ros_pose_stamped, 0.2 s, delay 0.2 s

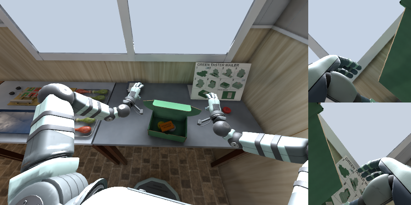R 622 -209 203, 77 5 -64, 63 9 77, 70, tips 12 -3 104, 18 81 106, 3 80 106, -11 81 103. L 627 209 202, 77 -8 -63, -63 8 -77, 71, tips 13 3 105, 18 -81 106, 3 -81 105, -10 -81 102. Base. Camera 139 16 695, 64 14 -76, 21 -98 0
right_pose: {position: {x: 0.6224, y: -0.2094, z: 0.2029}, orientation: {x: 0.603, y: 0.674, z: 0.305, w: 0.297}}
right_gripper: {position: 0.0705}
right_thumb: {thumb_x: 0.0123, thumb_y: -0.0026, thumb_z: 0.1042}
right_index: {index_x: 0.0179, index_y: 0.0806, index_z: 0.1055}
right_middle: {middle_x: 0.0029, middle_y: 0.0804, middle_z: 0.1059}
right_ring: {ring_x: -0.0109, ring_y: 0.0808, ring_z: 0.1026}
left_pose: {position: {x: 0.6266, y: 0.2091, z: 0.2019}, orientation: {x: -0.600, y: 0.675, z: -0.316, w: 0.290}}
left_gripper: {position: 0.0708}
left_thumb: {thumb_x: 0.0126, thumb_y: 0.0026, thumb_z: 0.1045}
left_index: {index_x: 0.0175, index_y: -0.0810, index_z: 0.1056}
left_middle: {middle_x: 0.0033, middle_y: -0.0806, middle_z: 0.1048}
left_ring: {ring_x: -0.0101, ring_y: -0.0810, ring_z: 0.1018}
base: {forward: 0.0000, left: 0.0000, turn_left: 0.000}

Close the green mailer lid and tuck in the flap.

right_pose: {position: {x: 0.6203, y: -0.2092, z: 0.2040}, orientation: {x: 0.603, y: 0.674, z: 0.306, w: 0.298}}
right_gripper: {position: 0.0706}
right_thumb: {thumb_x: 0.0120, thumb_y: -0.0018, thumb_z: 0.1041}
right_index: {index_x: 0.0178, index_y: 0.0807, index_z: 0.1055}
right_middle: {middle_x: 0.0029, middle_y: 0.0805, middle_z: 0.1059}
right_ring: {ring_x: -0.0108, ring_y: 0.0810, ring_z: 0.1026}
left_pose: {position: {x: 0.6245, y: 0.2096, z: 0.2030}, orientation: {x: -0.600, y: 0.675, z: -0.317, w: 0.291}}
left_gripper: {position: 0.0710}
left_thumb: {thumb_x: 0.0132, thumb_y: 0.0023, thumb_z: 0.1042}
left_middle: {middle_x: 0.0033, middle_y: -0.0804, middle_z: 0.1048}
left_ring: {ring_x: -0.0100, ring_y: -0.0808, ring_z: 0.1018}
base: {forward: -0.0161, left: 0.0021, turn_left: -0.003}
